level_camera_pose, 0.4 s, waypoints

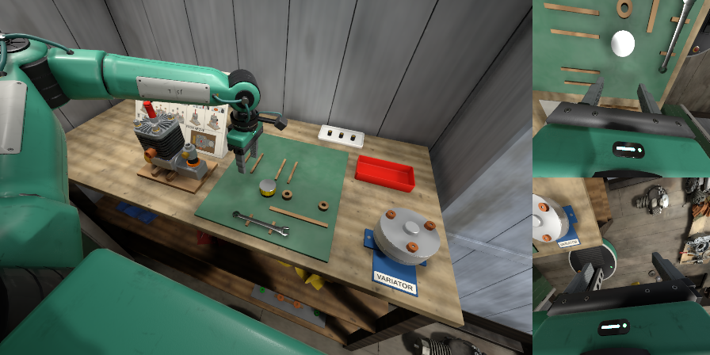R 520 294 82, 0 100 0, 93 0 -37, 110. L -53 419 462, -1 100 0, -42 0 -91, 63. Base. Head 22 46. Camera 548, 0 73 69, 100 0 0
R630574270500600500593500463110 L487605366499600500458500409063 B500500500 E500500

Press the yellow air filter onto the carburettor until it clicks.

L501620361500600500458500409063
